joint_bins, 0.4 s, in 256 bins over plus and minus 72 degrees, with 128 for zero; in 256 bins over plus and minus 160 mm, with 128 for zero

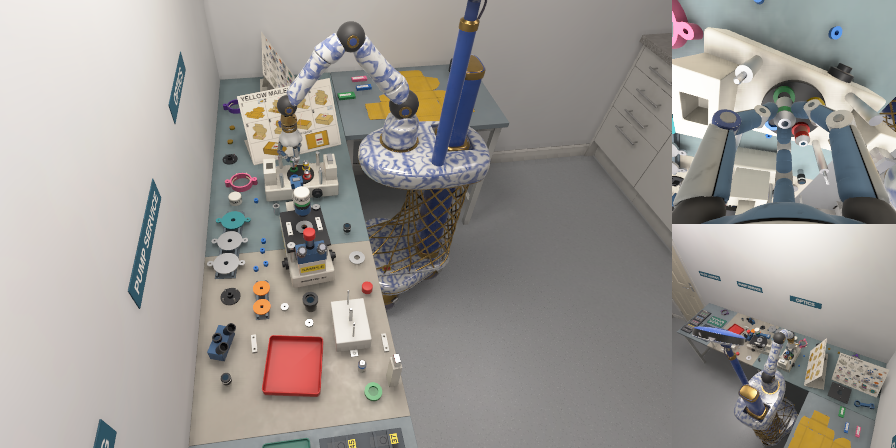R joints 6 32 10 109 -9 40 -162, 499 13 940, -1 -1 -100, -99 16 1, 18, tips 0 -16 146, 15 9 146, -16 9 146. Torso joints 592. Base. Camera 495 1402 2093, -8 -66 -75, -99 12 0

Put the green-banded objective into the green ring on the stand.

132 132 132 128 123 125 133 6 128 128 128 128 128 128 128 128 128 129 128 128 128
